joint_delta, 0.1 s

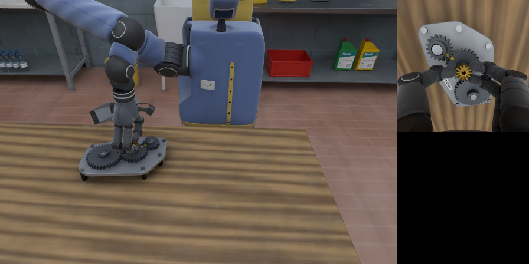R joints 146 43 -125 119 -77 35 165, 633 -268 937, 2 0 -100, 99 -12 2, 24, tips 0 -25 158, 15 21 159, -15 21 160. Torso joints 383. Base. Camera 1334 2 1546, -79 -7 -61, -8 100 0

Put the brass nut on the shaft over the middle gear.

R501501499499501502428504t500497500i500503500m500503500 B500500500
